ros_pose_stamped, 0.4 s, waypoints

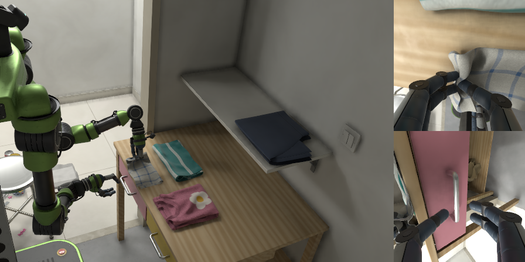R 420 72 690, 82 12 -56, -55 -8 -83, 34, tips 0 -26 146, 12 25 147, -12 25 147. L 557 135 786, 0 13 -99, 0 -99 -13, 0, tips 0 6 141, 12 -9 144, -12 -7 144. Base. Camera -46 -1356 2104, 43 69 -58, 88 -46 10
right_pose: {position: {x: 0.4196, y: 0.0720, z: 0.6901}, orientation: {x: -0.666, y: 0.578, z: -0.307, w: 0.357}}
right_gripper: {position: 0.0345}
right_thumb: {thumb_x: 0.0000, thumb_y: -0.0264, thumb_z: 0.1457}
right_index: {index_x: 0.0115, index_y: 0.0253, index_z: 0.1465}
right_middle: {middle_x: -0.0115, middle_y: 0.0251, middle_z: 0.1466}
left_pose: {position: {x: 0.5572, y: 0.1353, z: 0.7861}, orientation: {x: -0.998, y: 0.001, z: -0.001, w: 0.064}}
left_gripper: {position: 0.0000}
left_thumb: {thumb_x: 0.0000, thumb_y: 0.0063, thumb_z: 0.1412}
left_index: {index_x: 0.0115, index_y: -0.0087, index_z: 0.1443}
left_middle: {middle_x: -0.0115, middle_y: -0.0073, middle_z: 0.1440}
base: {forward: 0.0000, left: 0.0000, turn_left: 0.000}

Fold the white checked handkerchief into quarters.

right_pose: {position: {x: 0.4196, y: 0.0720, z: 0.6900}, orientation: {x: -0.666, y: 0.578, z: -0.307, w: 0.357}}
right_gripper: {position: 0.0340}
right_thumb: {thumb_x: 0.0000, thumb_y: -0.0256, thumb_z: 0.1457}
right_index: {index_x: 0.0115, index_y: 0.0247, index_z: 0.1465}
right_middle: {middle_x: -0.0115, middle_y: 0.0249, middle_z: 0.1465}
left_pose: {position: {x: 0.5574, y: 0.1217, z: 0.8082}, orientation: {x: -0.993, y: 0.002, z: 0.002, w: 0.114}}
left_thumb: {thumb_x: 0.0000, thumb_y: -0.0069, thumb_z: 0.1344}
left_index: {index_x: 0.0115, index_y: 0.0043, index_z: 0.1383}
left_middle: {middle_x: -0.0115, middle_y: 0.0038, middle_z: 0.1387}
